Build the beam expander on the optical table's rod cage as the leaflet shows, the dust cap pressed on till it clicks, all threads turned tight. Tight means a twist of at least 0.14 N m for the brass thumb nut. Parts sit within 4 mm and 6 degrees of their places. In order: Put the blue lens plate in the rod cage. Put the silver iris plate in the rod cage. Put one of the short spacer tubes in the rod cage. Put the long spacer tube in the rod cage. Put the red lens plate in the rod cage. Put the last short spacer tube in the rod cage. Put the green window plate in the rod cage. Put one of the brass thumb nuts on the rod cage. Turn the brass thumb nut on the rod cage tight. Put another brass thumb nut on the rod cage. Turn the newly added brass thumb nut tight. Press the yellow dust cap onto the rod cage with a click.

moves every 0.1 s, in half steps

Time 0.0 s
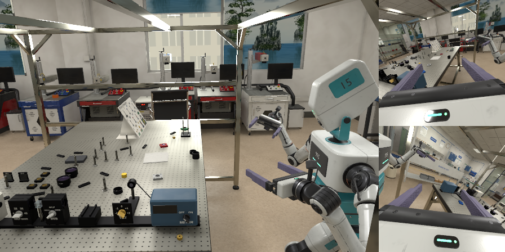C517 R603622607449507415417470547128e671683648 L572613474461507592592501539128e639672410

hold
B499500495
B497500482
R501500502 B494500465
L500500503 B492500451
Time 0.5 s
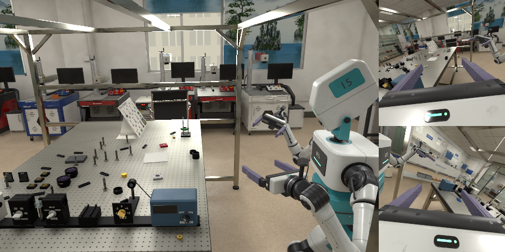C517 R611622612442507419421470554128e679683648 L570613483468507595595501532128e634672412

B490501441
R501500502 B489501436
B489501435
B490500440
L500500500 B492500450
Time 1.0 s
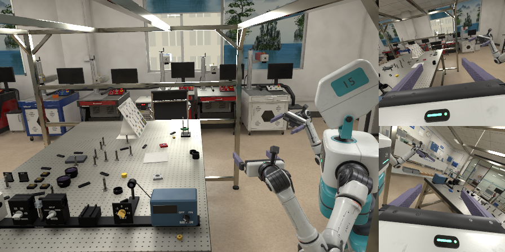C517 R639622627425507435436470571128e713683645 L568613510492507599600501508128e613671427

R499500498 B494500464
B496500481
B502500496
R497500500 L500500497 B512500506
B525501512
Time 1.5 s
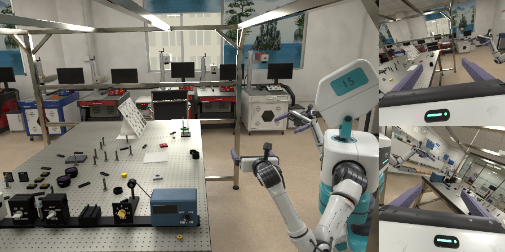C517 R641622629422507438439470573128e720683644 L565613516495507600600501505128e607672432

B537501516
L496502501 B547501519
B554501522
R497500500 L499500498 B559501525
B562501526
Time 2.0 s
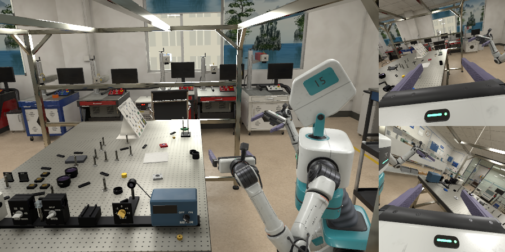C517 R605622636428507431433470568128e687683656 L540613516487507599599501513128e590671436

B561501526
B557501524
R502500499 B550501522
B542501518
L501500502 B532501514
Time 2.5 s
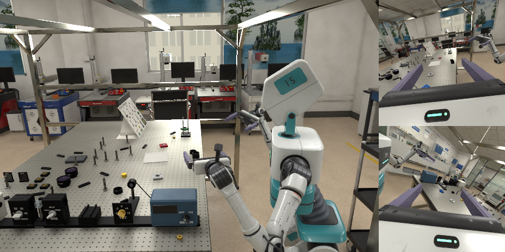C517 R570622639434507425427470562128e647683667 L515613514479507597598500521128e571671439

B520501509
B508500503
hold
hold
hold
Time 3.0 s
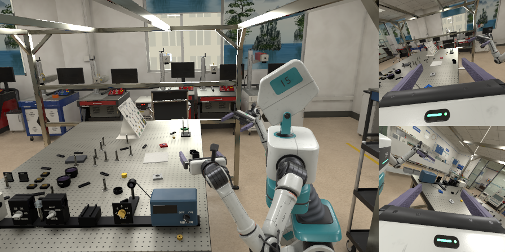C517 R566622639434507425427470561128e641683668 L512613514478507597597501522128e567672439

R500500500
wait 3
R500498500 L500498500
R500488500e500488500 L500488500e500488500
R500476500e500476500 L500476500e500476500
R500466500e500466500 L500466500e500466500
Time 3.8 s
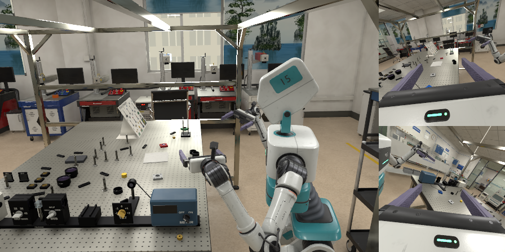C517 R566619639434507425427470561128e641680668 L512610514478507597597501522128e567669439

R500458500e500458503 L500458500e499458498
R500448500e498452507 L500448500e495450497
R500452500e498456504 L500452500e497454497
R500460500e500460500 L500460500e500460500
R500462500e502462499 L500462500e501462502
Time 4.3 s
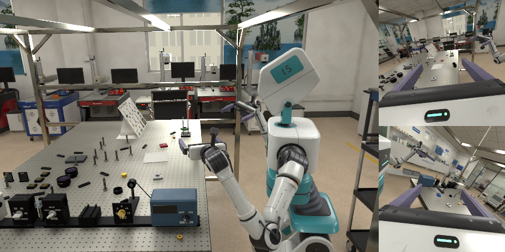C517 R566607639434507425427470561128e640668669 L512598514478507597597501522128e567656439

R500460500e502460499 L500460500e501462502
R500460500e499460498 L500460500e501460502
R500460500e499460498 L500460500e500460500
R500460500e500460500 L500460500e500460500
R500460500e500460500 L500460500e500460500
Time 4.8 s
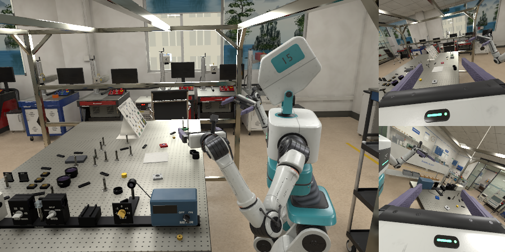C517 R566595639434507425427470561128e640657669 L512587514478507597597501522128e567645439

R500462500e502462499 L500460500e500462500
R500464500e502462499 L500462500e501462502
R500460500e500460500 L500460500e500460500
R500458500e500460500 L500460500e500460500
R500460500e500460500 L500460500e500462500
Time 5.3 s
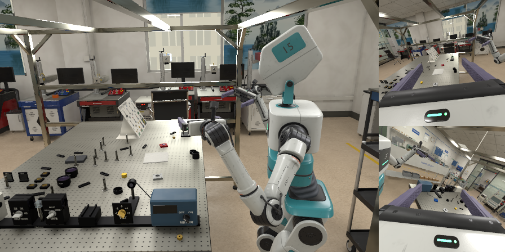C517 R566584639434507425427470561128e640645669 L512575514478507597597501522128e567634439

R500466500e500466497 L500466500e504466502
R500476500e502472490 L500476500e507474505
R500488500 L500488500
hold
hold
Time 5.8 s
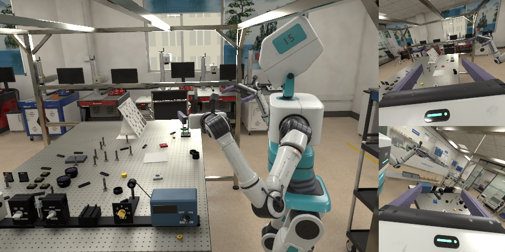C517 R566579639434507425427470561128e641640668 L512570514478507597597501522128e567628439

hold
hold
L498502501500500500460
L492512507499496498460
L485528513495494497460
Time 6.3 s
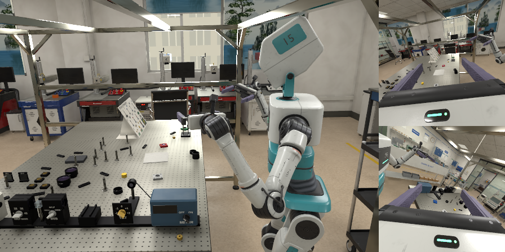C517 R566579639434507425427470561128e641639668 L511572515476508597597500524128e568629439

L476548521491490492500
L464566528488484492500
L457582536487480490500
L453590540484480487460
L452592539484480487478
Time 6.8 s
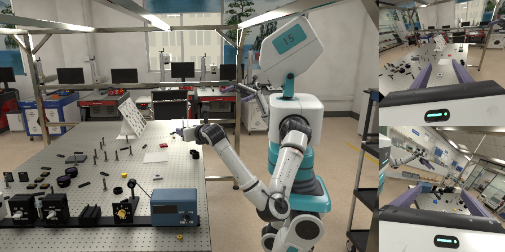C517 R566579639434507425427470561128e641639668 L500593524463523590592495539065e571631439

L452592539482478489500
L452592539482478489500e492502507
L453592538484478487500e483506517
R500500500 L453592538484478487500e478510524
L453592538482478489500e473514533
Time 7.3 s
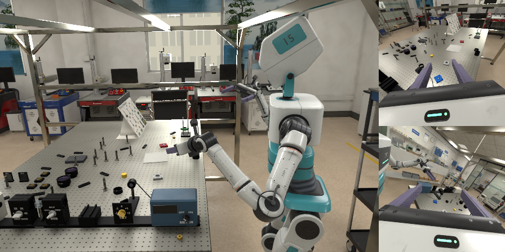C517 R566579639434507425427470561128e641639668 L487619535450541576581492558065e568632442

L454592539482478489500
L453592538484478487500
L453592538484478487500
L453592538484478487500
L453592538482478489500
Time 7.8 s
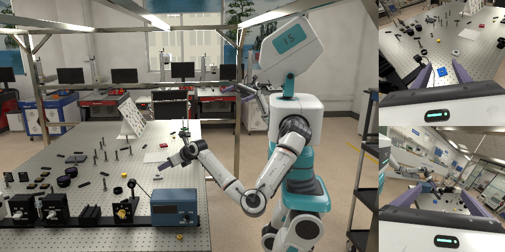C517 R566579639434507425427470561128e641639668 L474645545442558557567494574065e560638456

L453590538482478489500
L455590536484478487500
L457590536484478487500
L465586530485480489500
L473576523488484492500
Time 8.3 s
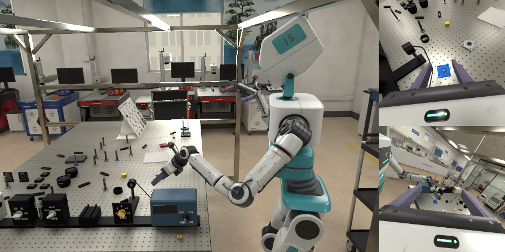C517 R566579639434507425427470561128e641639668 L462669555441572537552499586065e553642477

L482560513
L494542505
L498524501500498500500
L500508500
hold
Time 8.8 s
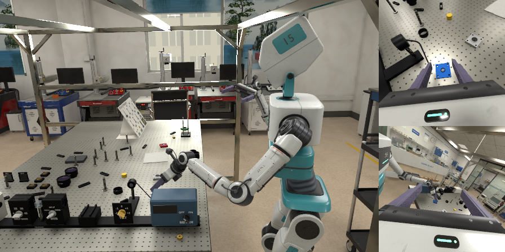C517 R566579639434507425427470561128e641639668 L461677556440573534549500587065e553644481

hold
hold
L502516499
L502532499
L502538499
L502534499
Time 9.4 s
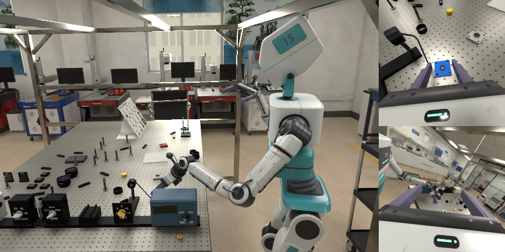C517 R566579639434507425427470561128e641639668 L461684555440573534549500587065e555645481

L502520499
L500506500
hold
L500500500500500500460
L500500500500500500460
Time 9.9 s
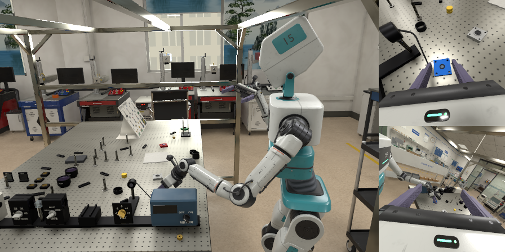C517 R566579639434507425427470561128e641639668 L461685556440573534549500587062e555646481

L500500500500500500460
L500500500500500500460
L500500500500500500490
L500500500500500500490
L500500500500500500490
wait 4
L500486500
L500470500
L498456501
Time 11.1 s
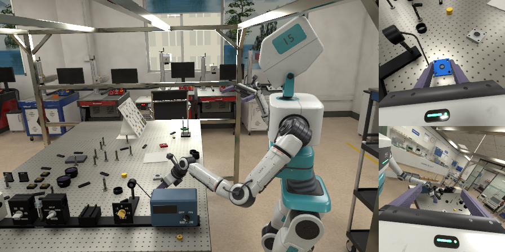C517 R566579639434507425427470561128e641639668 L461682555440573534549500587053e555645481

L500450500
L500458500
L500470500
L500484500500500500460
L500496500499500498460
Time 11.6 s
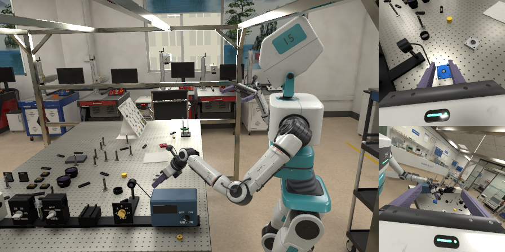C517 R566579639434507425427470561128e641639668 L461672555440573534549500587043e552642481

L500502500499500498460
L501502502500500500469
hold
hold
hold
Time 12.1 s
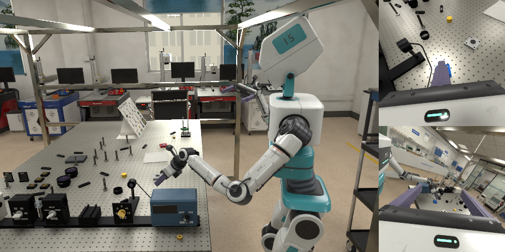C517 R566579639434507425427470561128e641639668 L461673556441573533549500587000e552642481

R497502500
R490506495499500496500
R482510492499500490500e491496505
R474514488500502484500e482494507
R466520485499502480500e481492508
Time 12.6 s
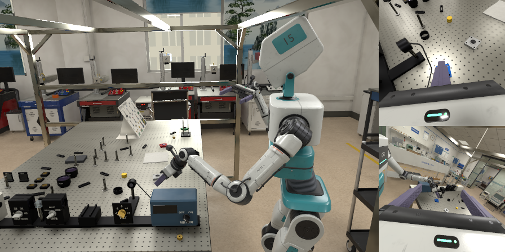C517 R562581637435511425425476562128e639639669 L461673555441573533549500587000e552642481

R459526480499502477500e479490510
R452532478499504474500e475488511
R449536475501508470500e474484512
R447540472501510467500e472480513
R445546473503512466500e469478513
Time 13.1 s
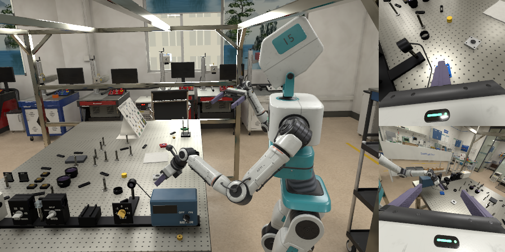C517 R549590630437529428424496565128e632634672 L461673556440573533549500587000e552642481

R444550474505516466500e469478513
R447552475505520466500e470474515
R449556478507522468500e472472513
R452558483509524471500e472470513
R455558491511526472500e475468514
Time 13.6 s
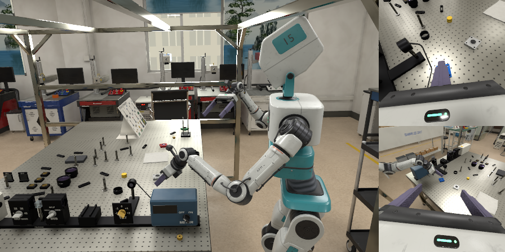C517 R534605624438553443439513578128e623627676 L461673555440573533549500587000e552642481

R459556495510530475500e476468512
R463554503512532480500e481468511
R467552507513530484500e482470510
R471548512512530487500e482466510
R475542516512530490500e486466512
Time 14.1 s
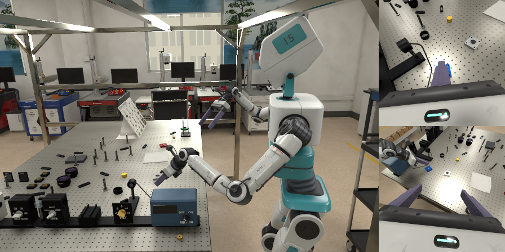C517 R524620625437571468467513594128e617618679 L461673556441573533549500587000e552642481

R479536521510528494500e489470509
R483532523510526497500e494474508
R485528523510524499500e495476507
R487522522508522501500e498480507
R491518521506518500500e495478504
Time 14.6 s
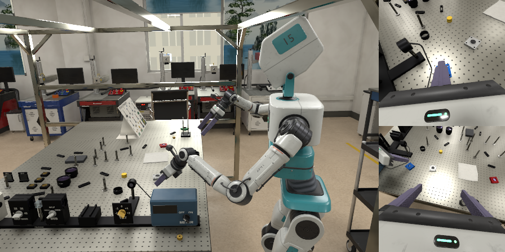C517 R519629631434575491491504600128e615611681 L461673556441573533549500587000e552642481

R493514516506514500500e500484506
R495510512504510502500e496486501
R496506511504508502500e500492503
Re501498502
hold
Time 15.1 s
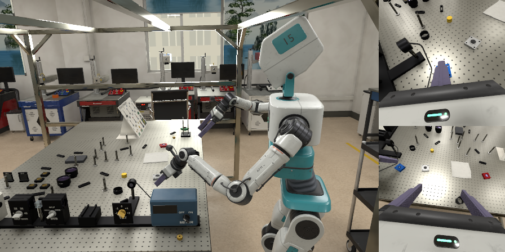C517 R518632634433574500501500600128e614608682 L461673556441573533549500587000e552642481

hold
L501510502500498500540
L503518503500496500540
L503520503500496500540
L501518502500498500540
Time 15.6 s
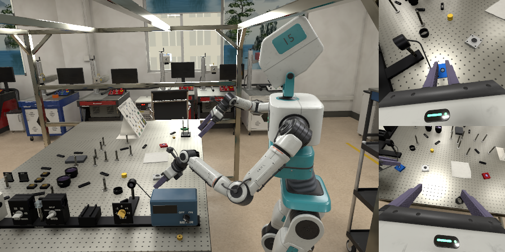C517 R518632634433574500501500600128e614608682 L462676556440573532547500588034e553643482

L500510500500498500540
L498504501500500500525
hold
hold
hold
L500516497500498500500
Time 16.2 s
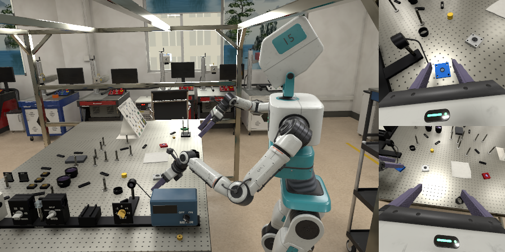C517 R518631634433574500501500600128e614608682 L462677556440573532547500588066e553644482

L499532496
L500538497
L500534500
L500522500
hold
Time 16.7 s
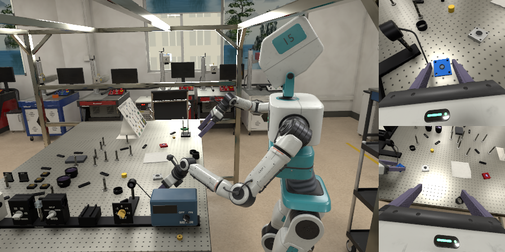C517 R518632634433574500501500600128e614608682 L462686556440573531546500589066e555646482

hold
L500500500500500500460
L500500500500500500460
L500500500500500500460
hold
hold
L500500500500500500460
L500500500500500500490
L500500500500500500490
L500500500500500500490
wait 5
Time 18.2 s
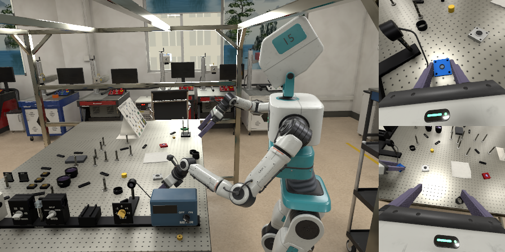C517 R518632634433574500501500600128e614608682 L462686556440573531546500589053e555646482

R486510493500500500460 L500482500
R469520485500498500460 L502462499
R448530473500494503460 L505442496
R435538467500492503500 L512428490
R425546462500492503500 L526422475
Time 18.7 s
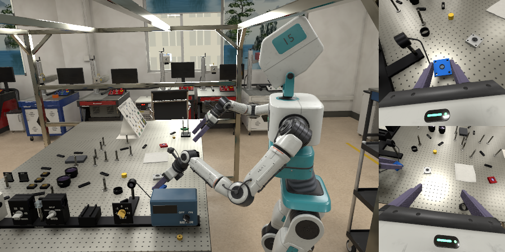C517 R507638629433574498497500600128e606613677 L463674555439573531546500589053e553643480

R420548458501492504500 L538422465
R418550454501492504500 L546424458500502500500
R417550455498490504500 L548426454
R417550458498490504467 L549428453
R417550458501492504500 L550428454
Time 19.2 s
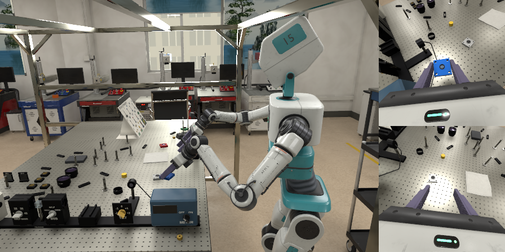C517 R485652616432572492488501599076e591620664 L476652543439573532547500588053e554640468

R418548457501492504500 L550428454e500484469
R418548457498490504500 L549430456499502498500
R417548458500490506500 L543438461
R418548457500492506500 L535448467
R429550463500494503500 L526464478
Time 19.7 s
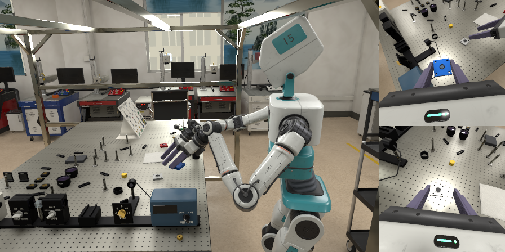C517 R462666604431571486480500598076e577623646 L488635532440573532548501588053e554634460

R445550473500494503500 L515476487
R469544485 L508488493
R488536495
R496522498 L500500500
hold
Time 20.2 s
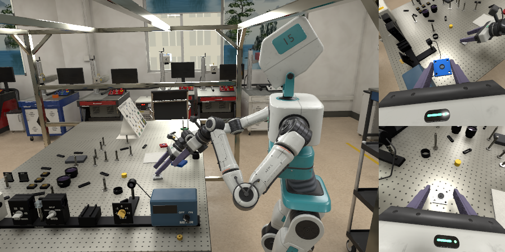C517 R454677600430570484477500597076e572624635 L490631530440573532548500588053e553633459

R500500500
hold
hold
R501518502500502500500
R501534502500504500500
R500540500
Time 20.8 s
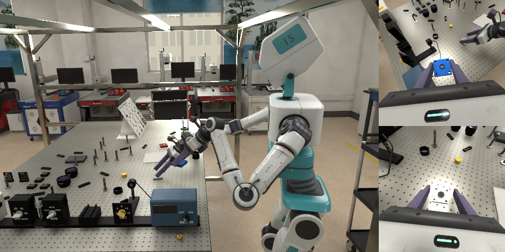C517 R454680600430570485479500598076e573625634 L490631531440573532548500588053e553633459

R500534500501502502500
R500520500
R500506500
hold
R500500500500500500460
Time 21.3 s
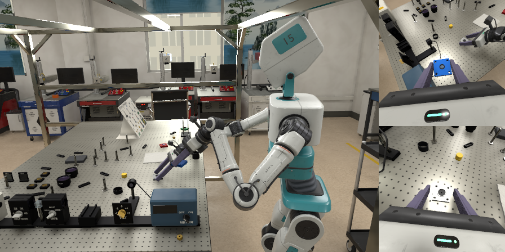C517 R454685600429569486480500598076e573627632 L490631531440573532548500588053e553633459

R500500500500500500460
R500500500500500500460
R500500500500500500460
R500500500500500500490
R500500500500500500490
R500500500500500500490
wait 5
R500482500 L506500519500506500500
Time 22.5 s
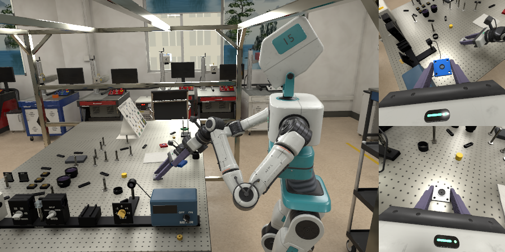C517 R454685600430570486480500598053e573627632 L490631531440573532548500588053e553633459

R501462502 L514502544500514500500
R508442506 L523504570501520502500
R520434512 L529504589501526502500
R541434523499504498500 L531504595500530500500e482508552
R560438533499508498500 L529504589502528499500
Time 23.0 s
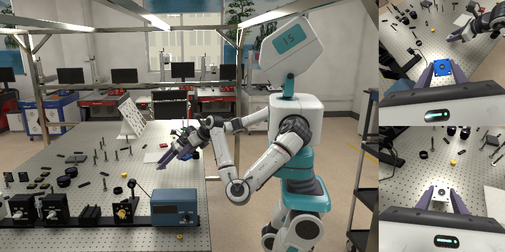C517 R461669604429569487482500598053e576624642 L497633553449573545567500575053e549634469

R571444540500508500500 L523504570502522499500
R575448541500506500500 L516502547500514500500
R578450541499506498500e550486568 L510500523501508502500
R578450541499508498500
R575448541499508498500
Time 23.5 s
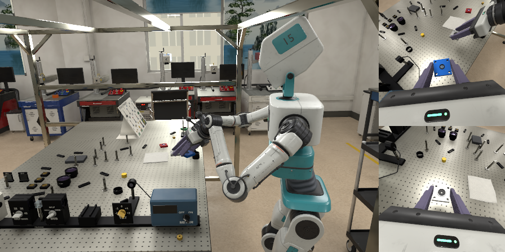C517 R482654616428569492489500599053e590622662 L500633561453573550574500568053e547635474

R576450543499508498500
R576450543500508500500
R576450543502508499500
R576450543500508497500
R575450541499508498500
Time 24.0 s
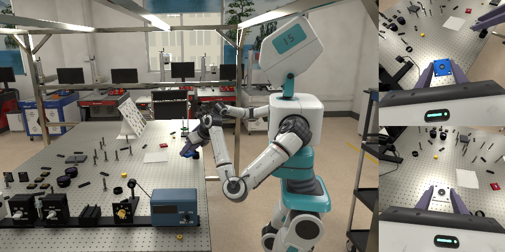C517 R503639628428569498497500600053e604616675 L500633561453573550574500568053e547635474

R567456538499506498500
R556462531499506498500
R541472523
R526482515502504499500
R512492508
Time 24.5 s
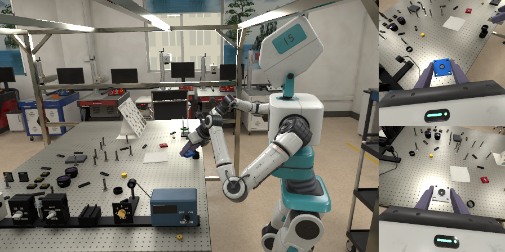C517 R514631635428569501501500600053e615610681 L500633561453573550573500568053e547635474

hold
hold
R500500500
B501500497
B502500491
B503500484
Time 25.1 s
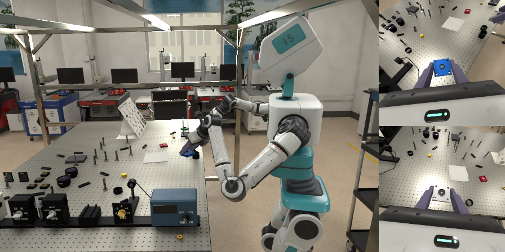C517 R516631637428570503503500600053e617610682 L499633564454573551575500566053e546635475

B505500477
R501500502 L501500502 B507500471
B508500465
R501500502 B509499459
L501498502 B510499453
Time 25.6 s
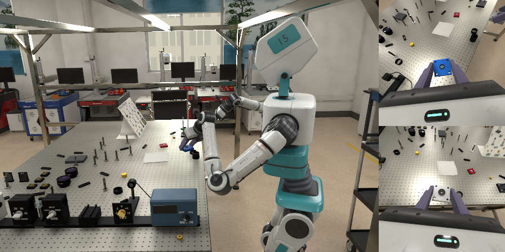C517 R525631653429570512517500599053e630610684 L499633583462573557583500556053e534635488

B511500448
B512500443
B513499439
R501500502 B514499434
B515499430
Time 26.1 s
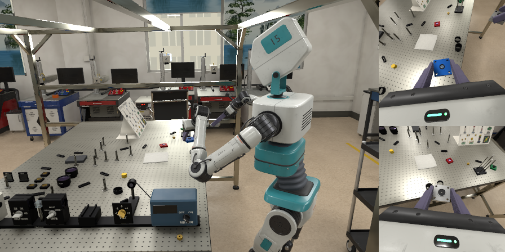C517 R546631679434570528539500592053e654610684 L504633616476573564594500535053e516635515

B516499427
B517499425
R501500502 L501500502 B517499422
B517499420
B518498419
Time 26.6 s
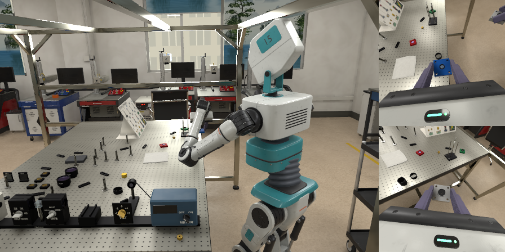C517 R580631703445570547565500576053e685609675 L521633656496573568600500506053e503635554

B518498418
B518499417
B518499418
B518499419
B517498420
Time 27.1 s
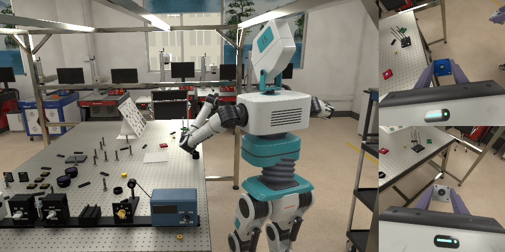C517 R622631716463570561585500552053e713609657 L551633690518573566597500474053e502635599

B517498421
B516499424
B516499427
B515499431
L500498500 B514499434
